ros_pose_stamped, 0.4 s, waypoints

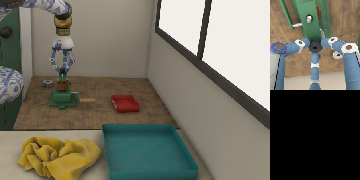R 400 57 144, 1 0 -100, -74 67 0, 27, tips 0 -21 146, 18 11 146, -20 11 147. Base. Camera 444 -1360 586, 19 92 -35, 98 -17 8
pose: {position: {x: 0.4004, y: 0.0570, z: 0.1443}, orientation: {x: -0.408, y: 0.913, z: -0.002, w: 0.002}}
gripper: {position: 0.0272}
thumb: {thumb_x: 0.0000, thumb_y: -0.0206, thumb_z: 0.1458}
index: {index_x: 0.0183, index_y: 0.0111, index_z: 0.1465}
middle: {middle_x: -0.0197, middle_y: 0.0114, middle_z: 0.1469}
base: {forward: 0.0000, left: 0.0000, turn_left: 0.000}

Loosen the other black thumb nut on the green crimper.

pose: {position: {x: 0.4009, y: 0.0569, z: 0.1470}, orientation: {x: 0.077, y: 0.997, z: 0.000, w: 0.003}}
gripper: {position: 0.0322}
thumb: {thumb_x: 0.0000, thumb_y: -0.0227, thumb_z: 0.1458}
index: {index_x: 0.0199, index_y: 0.0117, index_z: 0.1461}
middle: {middle_x: -0.0218, middle_y: 0.0120, middle_z: 0.1463}
base: {forward: 0.0002, left: 0.0000, turn_left: 0.000}
